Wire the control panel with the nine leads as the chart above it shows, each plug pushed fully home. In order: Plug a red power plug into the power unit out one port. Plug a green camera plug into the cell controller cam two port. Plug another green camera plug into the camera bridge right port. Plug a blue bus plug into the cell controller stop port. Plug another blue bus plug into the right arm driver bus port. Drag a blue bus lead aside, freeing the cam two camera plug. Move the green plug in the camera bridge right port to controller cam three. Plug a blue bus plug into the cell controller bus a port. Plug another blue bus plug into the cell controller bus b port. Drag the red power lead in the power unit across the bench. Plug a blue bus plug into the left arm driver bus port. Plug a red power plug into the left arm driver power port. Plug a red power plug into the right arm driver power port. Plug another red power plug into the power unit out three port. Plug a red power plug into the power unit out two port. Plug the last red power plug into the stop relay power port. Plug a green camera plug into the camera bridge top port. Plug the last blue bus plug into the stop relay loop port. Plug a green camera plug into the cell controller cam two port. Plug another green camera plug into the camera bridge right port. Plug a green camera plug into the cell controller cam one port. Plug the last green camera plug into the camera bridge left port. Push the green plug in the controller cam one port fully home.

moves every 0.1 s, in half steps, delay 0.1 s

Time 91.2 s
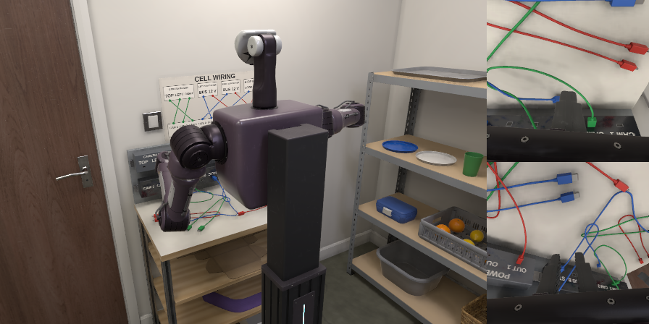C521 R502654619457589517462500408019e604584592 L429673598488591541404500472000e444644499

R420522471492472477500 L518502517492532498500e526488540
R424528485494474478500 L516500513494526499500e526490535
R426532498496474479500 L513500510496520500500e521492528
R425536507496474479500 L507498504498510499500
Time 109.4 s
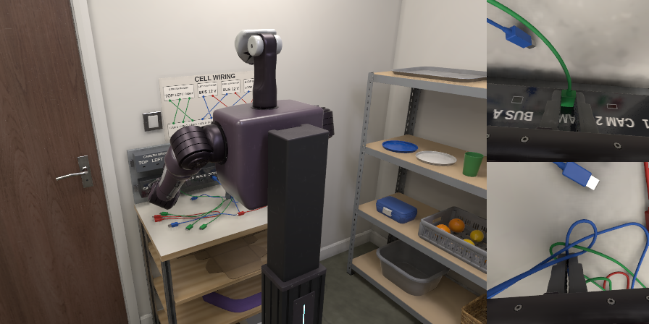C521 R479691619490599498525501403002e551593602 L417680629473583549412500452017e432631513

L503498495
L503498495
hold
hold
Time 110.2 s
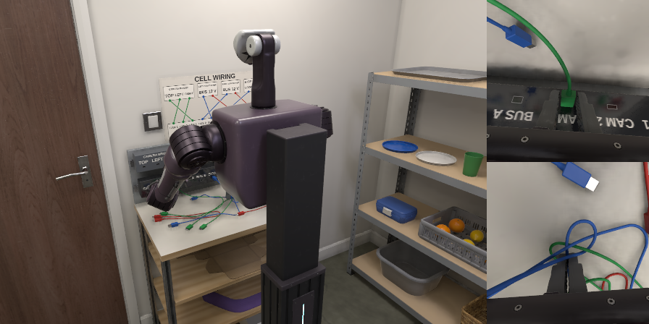C521 R480690617490599498527501404002e553593602 L417680629472582550412500452031e431632511

R508500477499494502500
R510500478498494499500
R507500483
R505500487500496500514 L503496495
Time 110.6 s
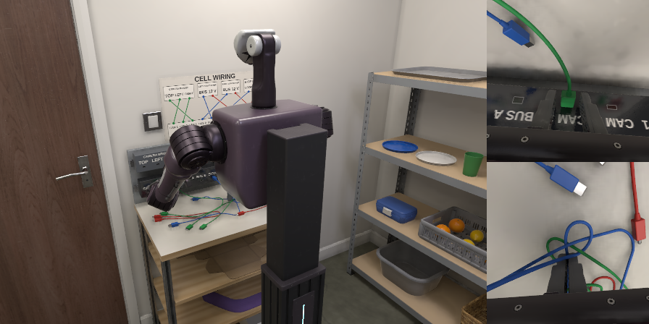C521 R482691613490599496531500405002e556593602 L417680629472582550412500452031e431632511

R503498490 L509488484
L515478469
L523470454
R501498498 L530468441
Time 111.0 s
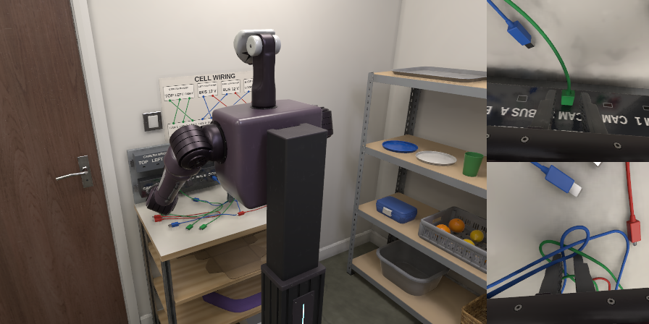C521 R482691612490599496533500405016e556593602 L420676623473582550412500452031e431635506

L534472430
L536476424
L522476423502502501500e503522442
R501496498 L504476422503504502500
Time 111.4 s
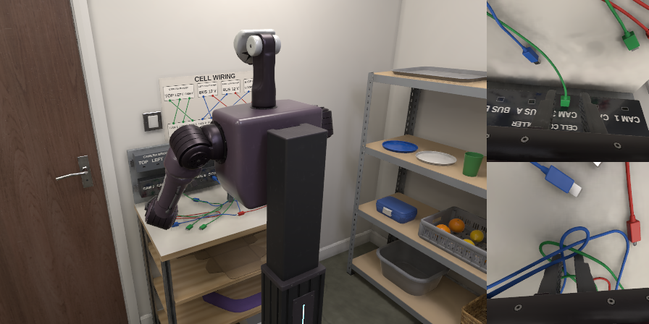C521 R482691612490599496532500405016e556593602 L427670607473582551412500452031e433642492

R501488498 L479476422505504503500
R501478498 L458474424505506503500
R499470497499504502500 L443472425508508502500
R497464498499506502500 L437470424510508503500
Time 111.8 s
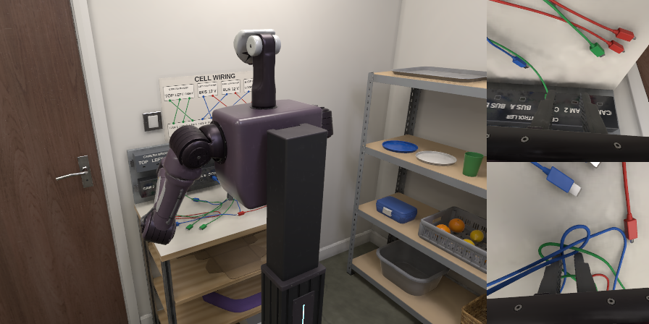C521 R482687612489599496531500405016e557592603 L419664591474578556410501457031e436646476

R494462499500512504500 L433470424509508505500e515506444
R492462498498518508500 L432470425509508505500
R490466497497520510500 L430470424509508505500
R490470497498520508500 L433470424510508503500
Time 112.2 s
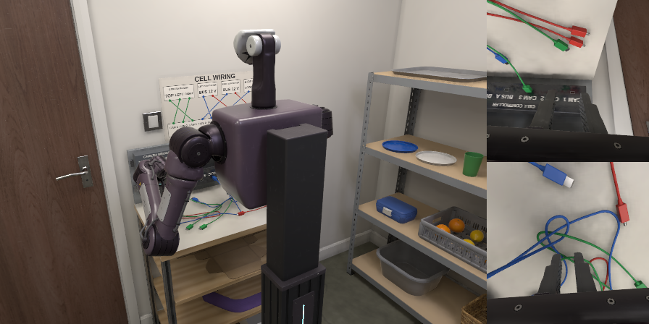C521 R480679612484599496520500402016e561590603 L405658574474573563407500463031e439646464

R491476500498520508500 L433470424510508503500
R492482498499516506500 L432472425510508503500
R497490498500508504500 L435472427510508503500e475474443
L441472433508506502500e469466440
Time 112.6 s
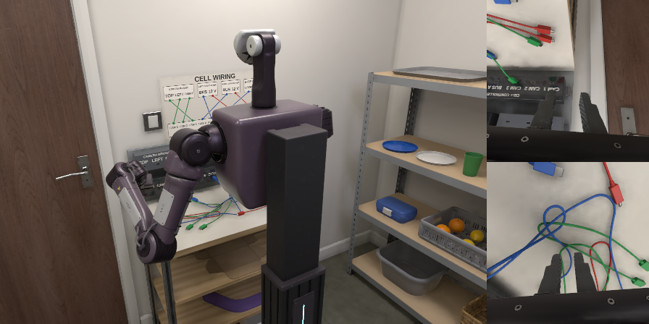C521 R478675612479598498509500400016e563590603 L390652557477567570405501469031e437643451

L452476446505504503500e479472456
L465482460505504503500e486478467
L484490480e488488480
L497496494
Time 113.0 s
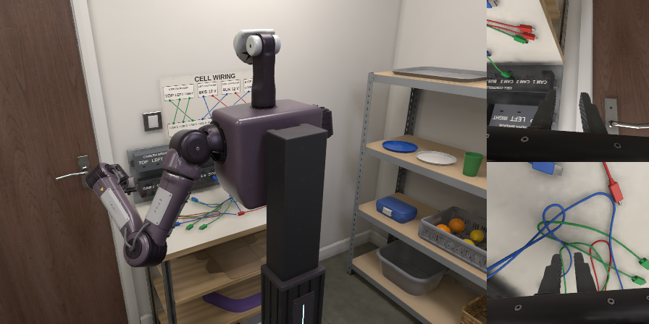C521 R478675612479598498509500400016e564590603 L382648548478564573404500472031e434638443

L503498499500500500500
L503498499
R501500498500502500512
R492500498503508504500
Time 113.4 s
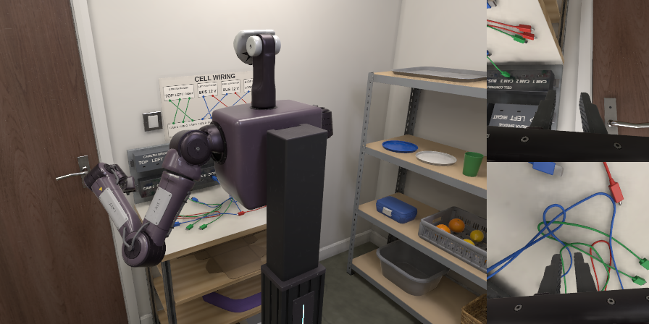C521 R478675612479598498508500400016e564590603 L382648548479564573404500472031e434638443

R483500497505514507500
R475500500509520509500
R468500500509526512500
R463500500511530513500
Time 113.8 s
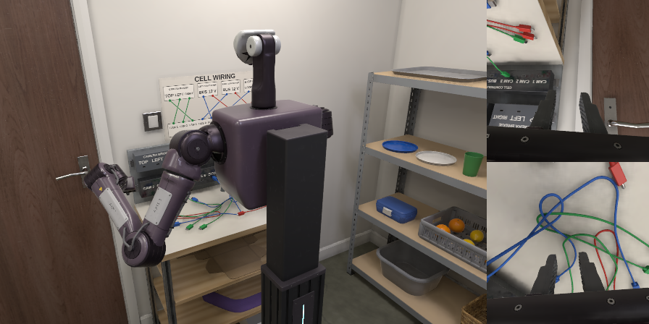C521 R472676612473596506493505400028e563592603 L382648548478564573404500472031e434638443

R461500501514530512500e479510497
R457502499514530512500e470510497
R460502498515532510500
R462502499515530510500
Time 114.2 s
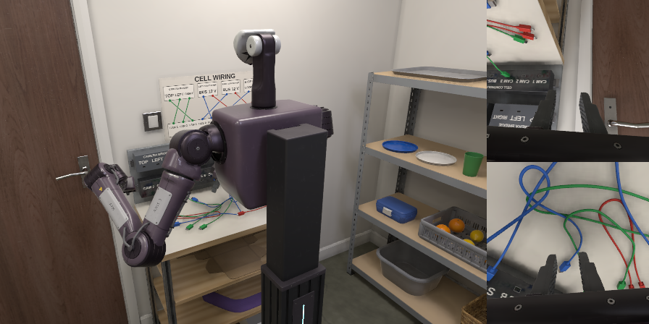C521 R463676612468592523469513406028e558595602 L382648548478564573404500471031e434638443

R459500500517530511500
R461502501517530507500
R461500501518530505500
R459500500518528505500
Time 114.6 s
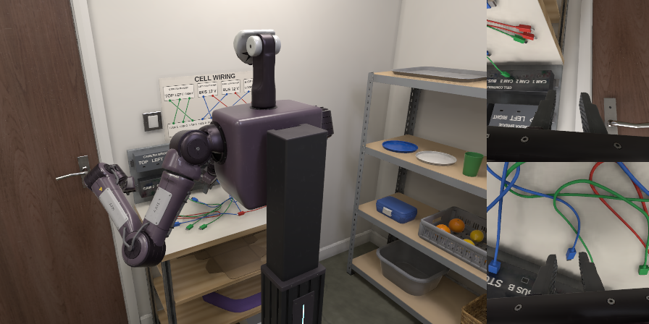C521 R453677613470586542448522418028e546599599 L382648548478564573404500471031e434638443

R461502501518528505500
R464508507514524503500
R468514512511518504500
R473522519508512502500e454506477
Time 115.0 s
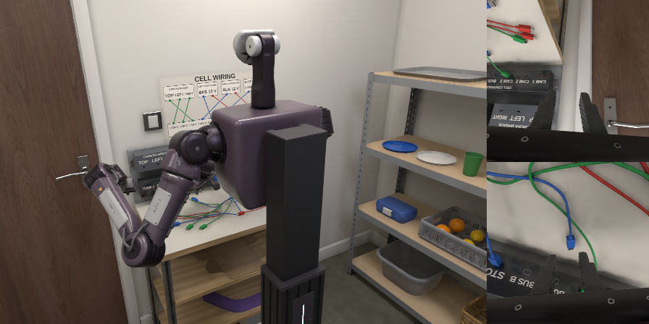C521 R444679614476580555433528431028e534603593 L382648548478564573404500471031e434638443

R479526525504508500500e461500480
R484524525
R490522517502500501500
R497512510
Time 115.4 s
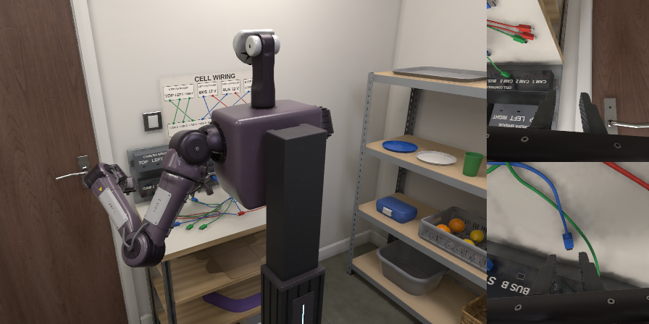C521 R440685619479579558430530435028e528603590 L382648548478564573404500472031e434638443

hold
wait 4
R504498500
hold
R503498499
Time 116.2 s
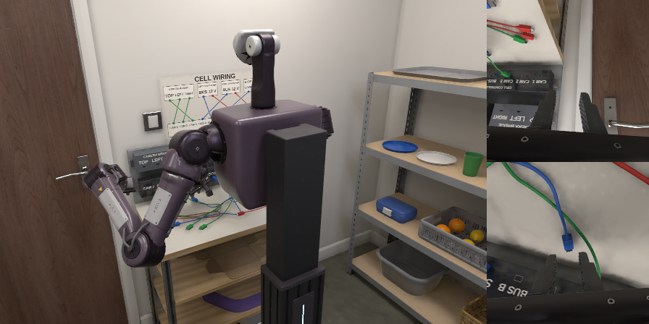C521 R440685620478578558431530434028e528603590 L382648548478564573404500472031e434638443

hold
hold
R500506504
R498516512501498503500
R496524516
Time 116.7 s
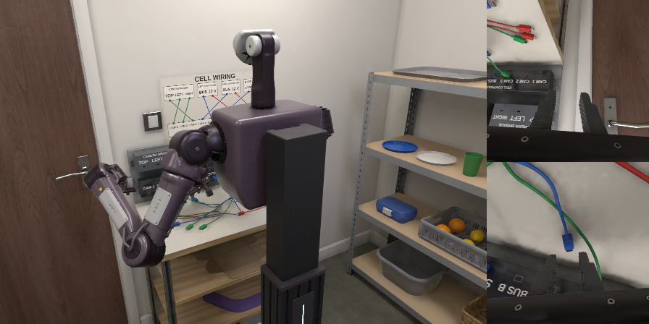C521 R439687620478578558431529434028e527604590 L382648548478564573404500472031e434638443

R497526517502498501500
R498526515502498501500
R500524512
R501518507
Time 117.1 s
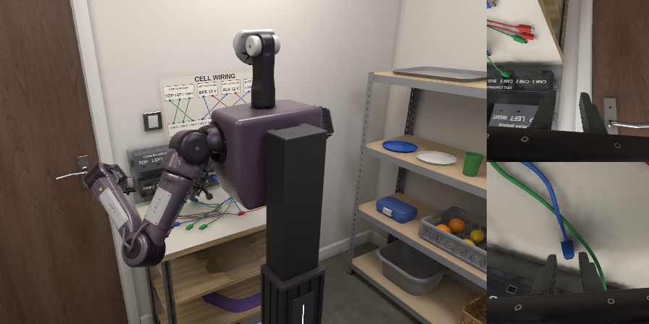C521 R438693624477578559431529434028e526606588 L382648548478564573404500472031e434638443

R502510505
R503504502
hold
hold
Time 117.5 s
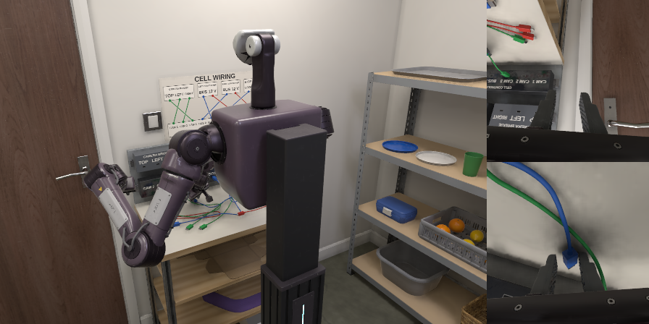C521 R438695625476577559431529433028e525607587 L382648548478564573404500472031e434638443

R503498499500500500472
hold
hold
hold
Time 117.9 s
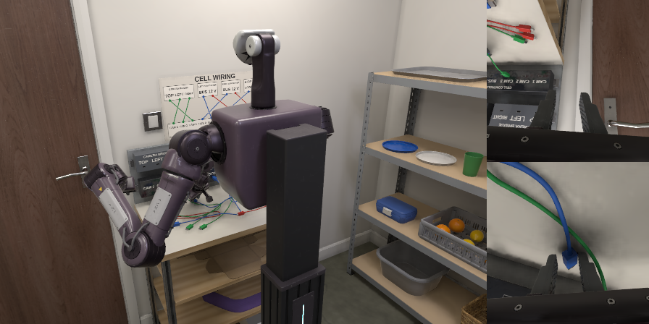C521 R438695625476578559431529433019e525607587 L382648548478564573404500472031e434638443

hold
hold
hold
hold
R505482498
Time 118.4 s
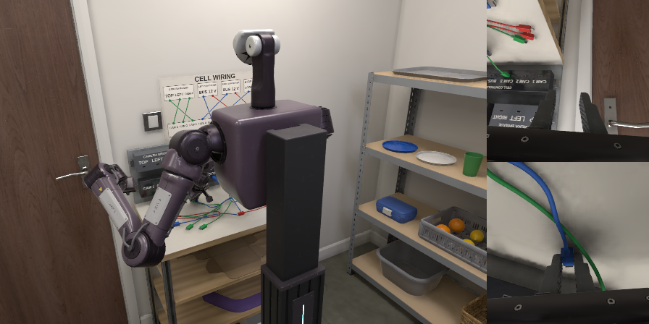C521 R438695625476578559431529433015e525607587 L382648548478564573404500472031e434638443

R507466495
R511452488
R516446479e515480518
R522444469e519480520
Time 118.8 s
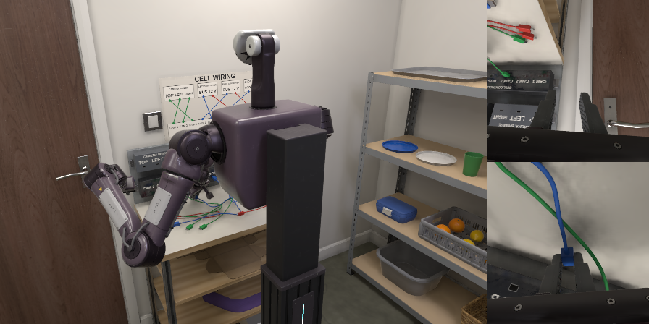C521 R439687623476577559431529433015e529603591 L382648548478564573404500472031e434638443

R525446459499502502500e522490514
R523458458496508507500e520500509
R519470465492512510500
R514484478490516515500
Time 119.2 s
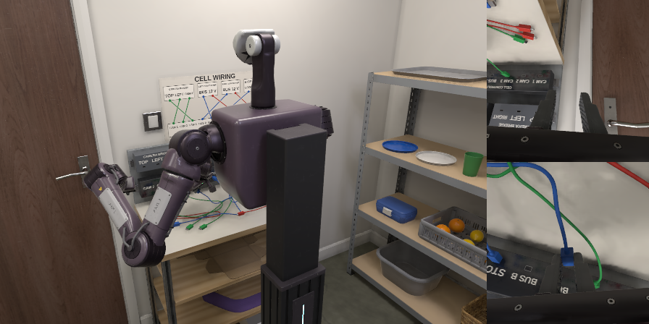C521 R444677615475578558428525435015e534602594 L382648548478564573404500472031e434638443

R505490491487520520500
R499496502488522521500
R496500507489520519500
R493502517492516518500
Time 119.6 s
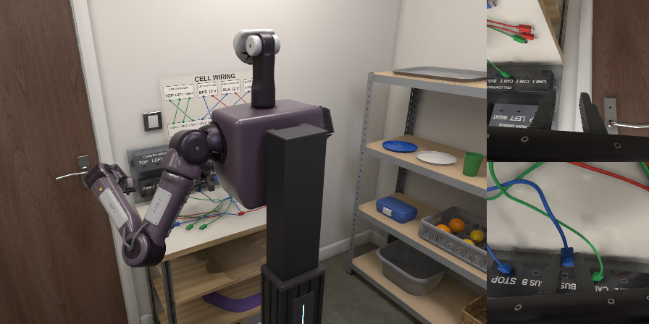C521 R444676614473579555417509445015e538606594 L382648548478564573404500472031e434638443

R487504527495512513500
R482506536498506508500
R479508538
R482506536499500502500
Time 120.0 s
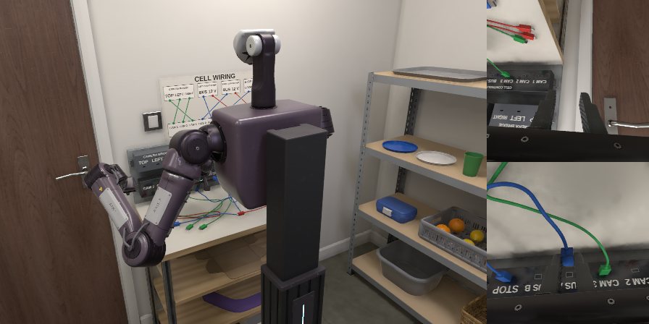C521 R440677621471579554412500452015e537605593 L382648548478564573404500472031e434638443

R487504527e480492496
R497500514e485490498
R501498503e492496498
hold
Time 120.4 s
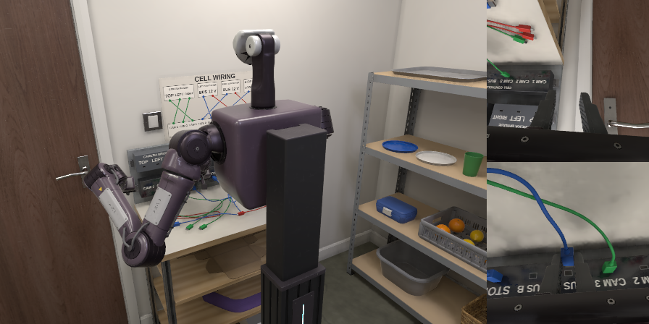C521 R438678626470579553413500452015e534604593 L382648548478564573404500471031e434638443

hold
R499498511501500498500
R495498522499500497500
R491498529499500497500
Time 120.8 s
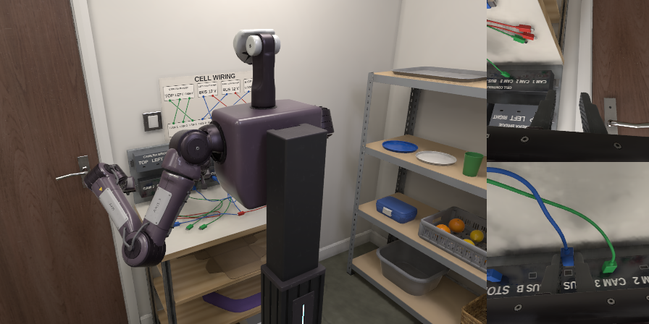C521 R437679627471579554413501452015e533604592 L382648548478564573404500472031e434638443

R490500531499500497500
R491498525499500497500
R495496518
R498496512
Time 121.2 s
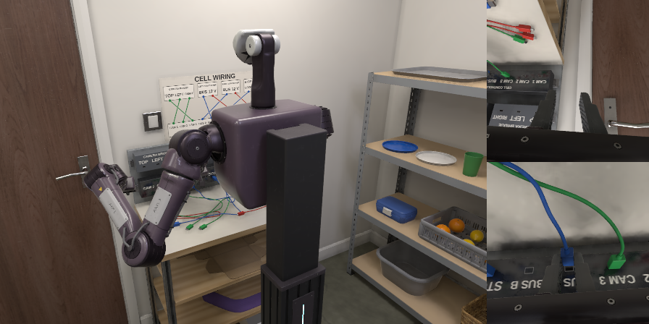C521 R434679633473580553413502452015e528603591 L382648548478564573404500472031e434638443

R499498511
R497498510
R496498511
R494498515
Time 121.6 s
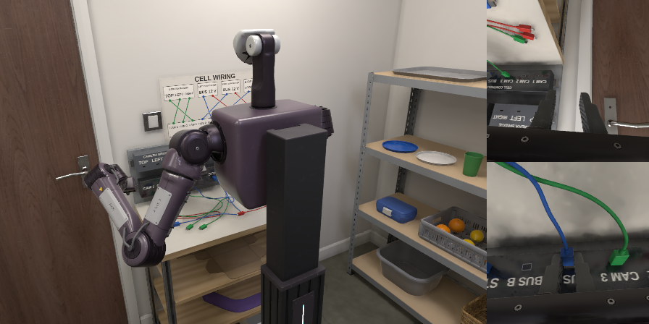C521 R433679636473581553413502452015e526602590 L382648548478564573404500472031e434638443

R493498517
R493498517
R494498519
R495498518
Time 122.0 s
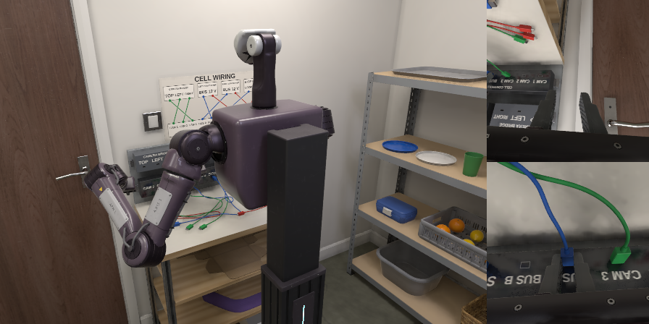C521 R432679637473581552413503452015e524602588 L382648548478564574404500472031e434638443

hold
hold
R500498504
R504498497
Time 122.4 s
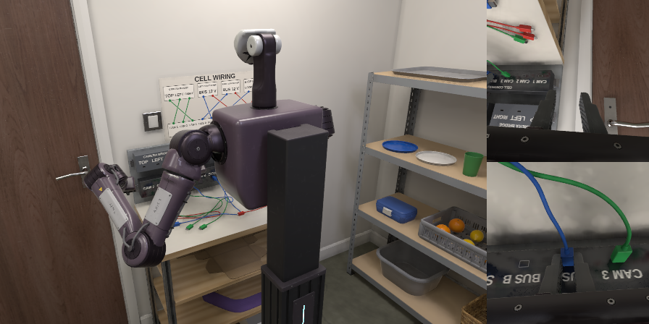C521 R432679638474581552413503452015e524602588 L382648548478564573404500472031e434638443

R505498496
hold
hold
hold
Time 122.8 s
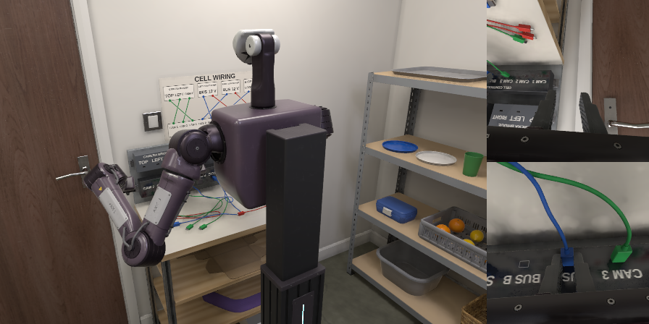C521 R432679638473580553412502452015e525602589 L382648549478564573404500472031e434638443

R505498496500500500514
hold
hold
hold
hold
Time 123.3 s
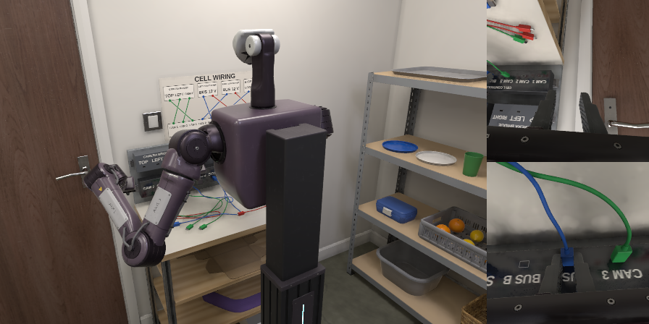C521 R432679637473580553413502452029e526602589 L382648548478564573404500472031e434638443

hold
R504496497
R509488489
R515480476e512492511
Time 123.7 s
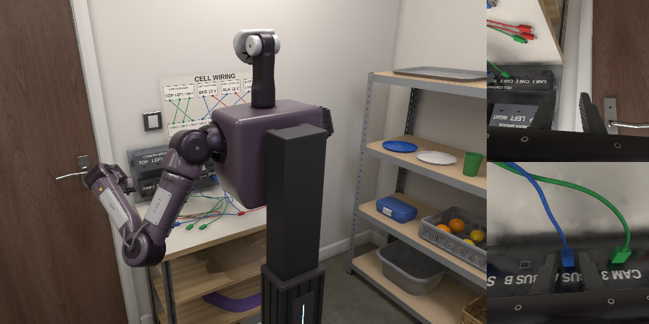C521 R433678636473580553413502452029e527602590 L382648548478564573404500472031e434638443

R525472459e523490517
R532468442
R541470431
R544474424500498500500
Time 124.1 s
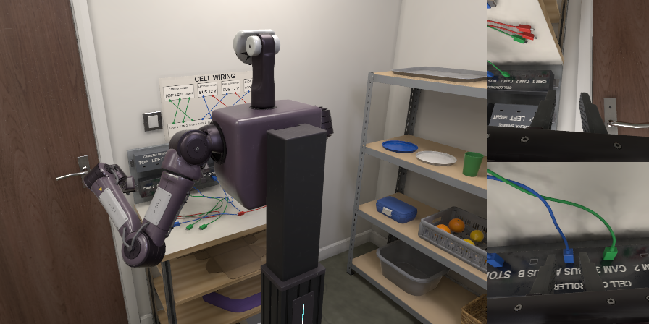C521 R439672625473580553413502451029e535602594 L382648548478564573404500472031e434638443

R547476432500494500500
R546478446498488499500e541502513
R544480463498478499500
R543480480499470497500
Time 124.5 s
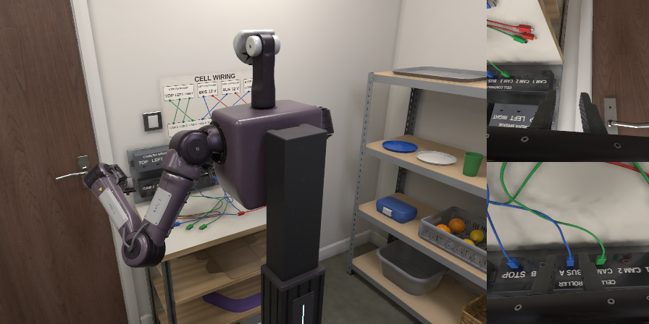C521 R449667613467580550418502443029e545603598 L382648548479564573404500472031e434638443

R543482489499466497500
R542480494498464499500
R540480497497464501500
R540480497498464499500
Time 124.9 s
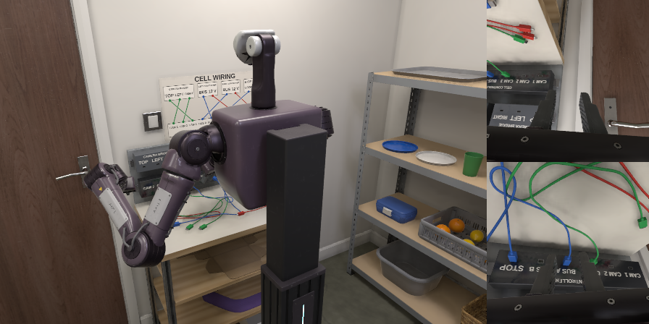C521 R457662611456581539436502423029e562599601 L382648549479564573404500472031e434638443

R539484499500462500500e570474502
R537488500500462500500
R537494503498464499500
R537498504498464499500
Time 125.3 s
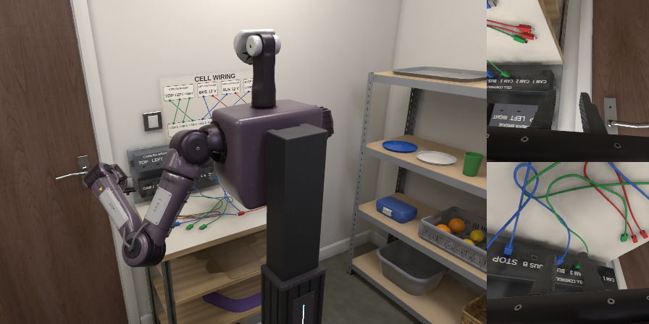C521 R465660612448582525460502408029e576594601 L382648548478564573404500472031e434638443

R536500506498462499500
R536504506498462499500
R535504508500464500500
R536504506500464500500
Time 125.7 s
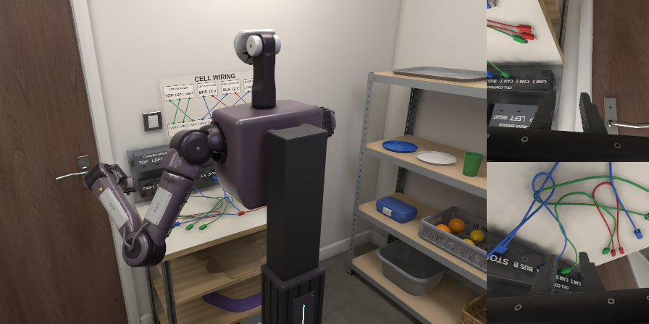C521 R473661613443582509487502401029e586592599 L382648548478564573404500472031e434638443

R536504506498464499500
R536504506498464499500
R535504508500462500500
R536506506501462498500e498484503
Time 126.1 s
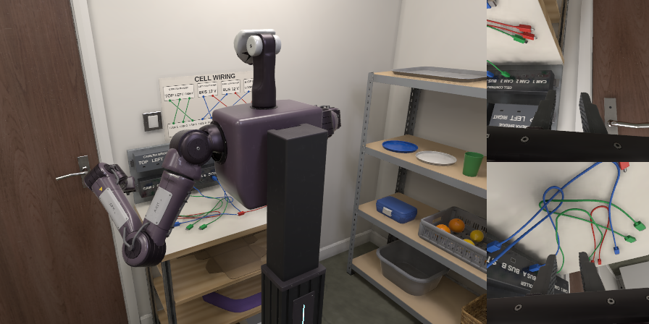C521 R480662615443582492516501401029e589590598 L382648548478564573404500472031e434638443

R536506506499464497500
R533504507498464499500
R536504506500464500500
R536504506501464498500
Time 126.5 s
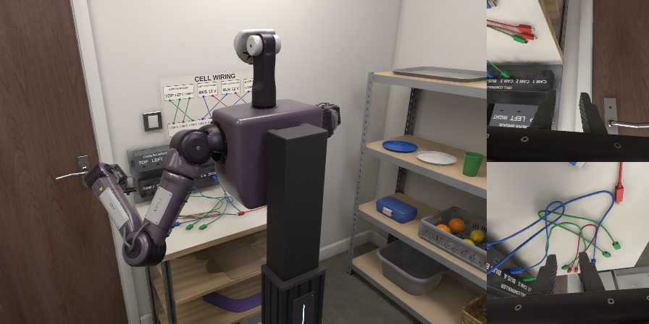C521 R487663617449583477542501409029e588587599 L382648549478564573404500472031e434638443

R536506506501462498500
R533510507501462498500
R531516510501464498500
R530520512501464498500
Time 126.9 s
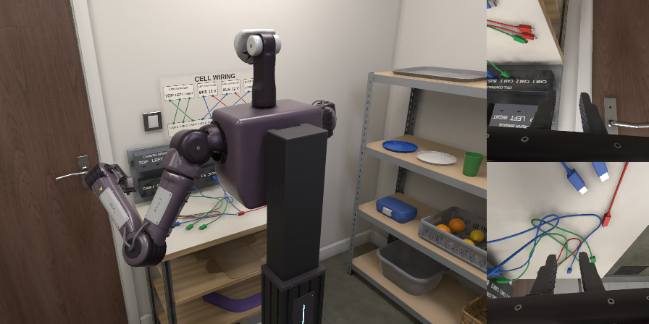C521 R494666619458583464566501425029e582585602 L382648549478564573404500471031e434638443

R532524513501462498500
R531526515501462498500
R529528514501464498500
R529530514501464498500
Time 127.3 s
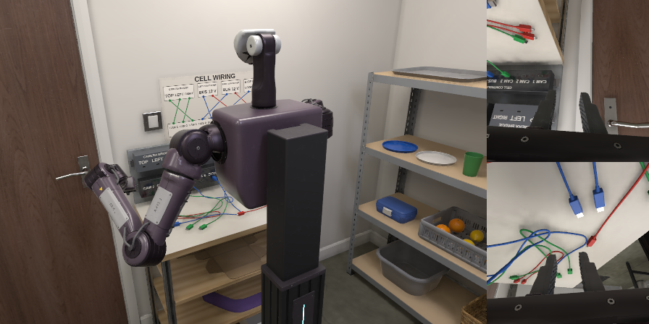C521 R501672623470584454584500446029e570583604 L382648549478564573404500471031e434638443

R527532513501466498500
R524532511501470498500
R518536505502476501500
R513538498502484501500e455518495
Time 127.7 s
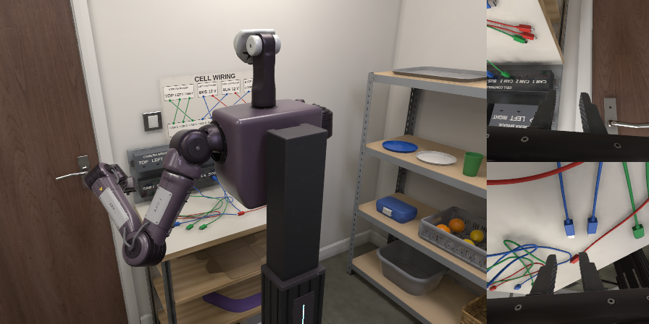C521 R505679626482584449594500467029e555585604 L382648549478564573404500471031e434638443

R508538493501492498500e469516494
R505530491501496498500e478518495
R501516494e483514497
hold
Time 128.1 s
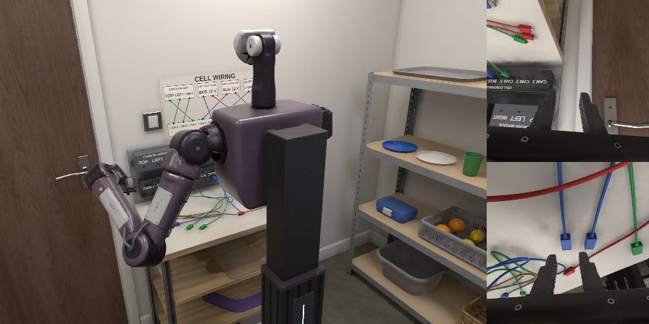C521 R506686625485584448596500471029e551587603 L382648548478564573404500471031e434638443

R502500497
hold
R503500495
R500508491
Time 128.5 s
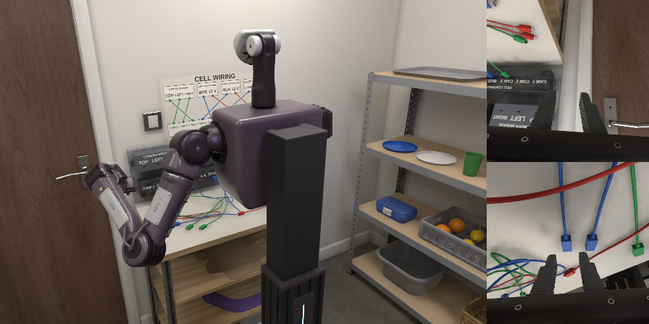C521 R506686625485584448596500471029e551587603 L382648548478564573404500472031e434638443

R498516487
R496526482
R496530479
R496530482501502503500
